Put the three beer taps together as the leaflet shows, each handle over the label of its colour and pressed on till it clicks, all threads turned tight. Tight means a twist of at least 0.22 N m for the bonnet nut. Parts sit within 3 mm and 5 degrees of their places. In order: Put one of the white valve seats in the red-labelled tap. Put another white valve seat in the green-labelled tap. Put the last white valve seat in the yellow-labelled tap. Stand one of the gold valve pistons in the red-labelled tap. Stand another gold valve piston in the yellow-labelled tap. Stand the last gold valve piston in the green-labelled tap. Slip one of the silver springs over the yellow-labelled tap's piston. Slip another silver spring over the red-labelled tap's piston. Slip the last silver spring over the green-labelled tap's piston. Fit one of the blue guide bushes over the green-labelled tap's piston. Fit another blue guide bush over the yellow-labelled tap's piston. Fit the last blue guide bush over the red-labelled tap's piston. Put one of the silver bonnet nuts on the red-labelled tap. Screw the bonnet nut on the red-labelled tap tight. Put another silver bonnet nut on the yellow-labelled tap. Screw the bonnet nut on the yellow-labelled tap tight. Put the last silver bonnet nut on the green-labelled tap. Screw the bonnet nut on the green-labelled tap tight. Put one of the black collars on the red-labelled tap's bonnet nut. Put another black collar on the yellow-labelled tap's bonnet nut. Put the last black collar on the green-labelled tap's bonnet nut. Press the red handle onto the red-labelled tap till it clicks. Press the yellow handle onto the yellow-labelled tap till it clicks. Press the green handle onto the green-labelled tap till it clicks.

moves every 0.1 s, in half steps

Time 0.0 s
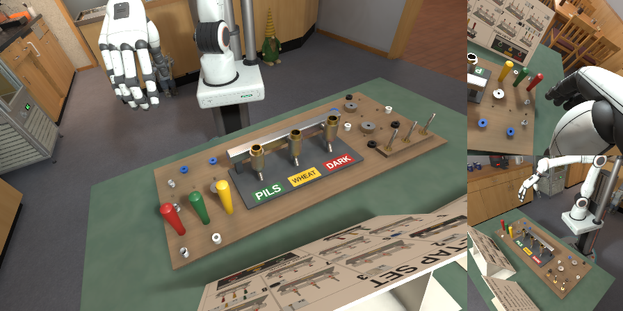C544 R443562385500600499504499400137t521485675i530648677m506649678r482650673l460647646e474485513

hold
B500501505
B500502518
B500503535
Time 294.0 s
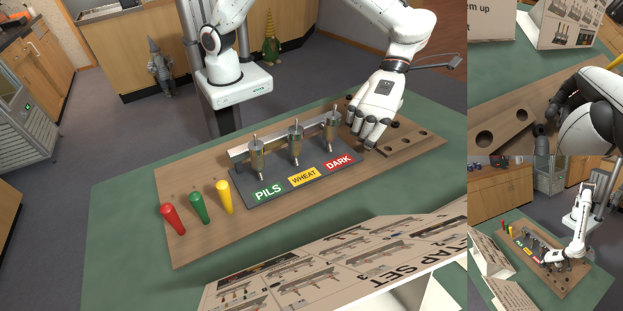C544 R587624376500600498436499423018t524539655i524594656m508562606r486557594l469556585e528515459

R496526501
R498512502498500500500
hold
hold
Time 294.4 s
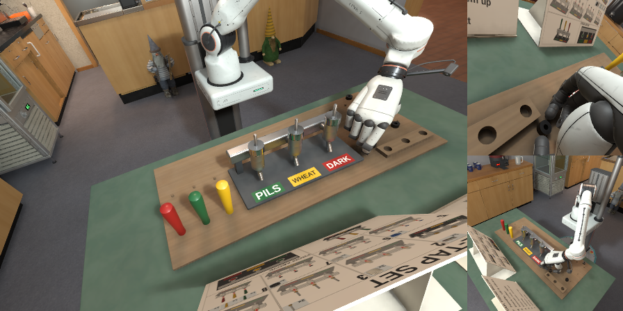C544 R587627376499600497436498423017t524539654i524594656m508562606r486557594l469556585e529516459

R496500501t501504500i500498500
Rt500507500i500495500
hold
R498500500t500503500i500495500
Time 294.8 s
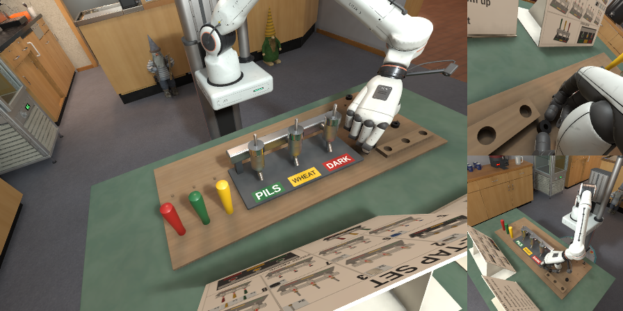C544 R587628376499600497436498423009t524546654i525591656m508561606r486557594l469556585e529516459

Ri500495500
hold
Rt500502500i500495500
Rt500503500i500495500
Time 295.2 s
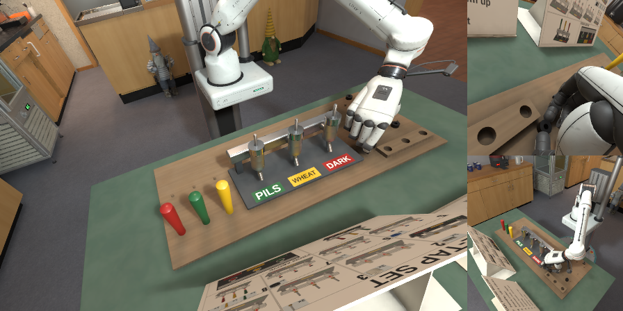C544 R587627376499600497436497423007t524546655i525587656m508561605r486557594l469556585e529516459

hold
Rt500500499i500499499m500500499
Rt501502498i501497498m500500496r500500497l501500497
Rt501504497i501495497m500500495r500500496l501501496
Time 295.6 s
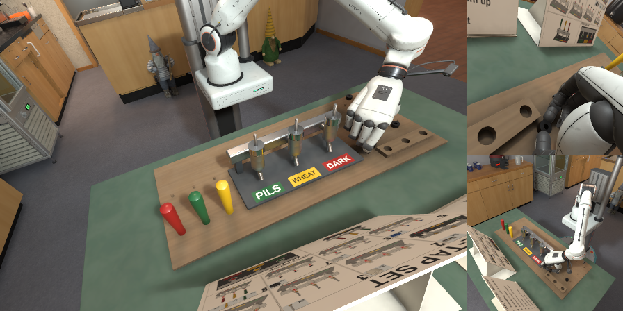C544 R587628376499600497436497423006t524547654i525586656m509562603r486557592l470556583e529516459

Rm500500495r500500496
Rt501505499m500500495r500500496l501501496
Rm500500496r500500496
Rm500500496r500500496l501501497
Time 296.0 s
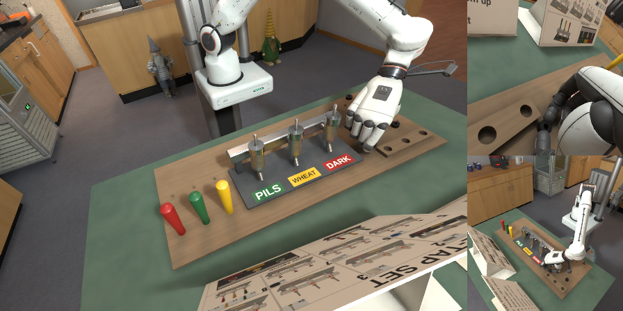C544 R587628376499600498436498423005t525547654i525585655m509562597r486557588l470557579e529516459

Ri501495499m500500496r500501496l500501497
Rm500500496r500501496l500501497
Rm500500496r499501496l500501497
R498498500m500501496r499501496l500501497
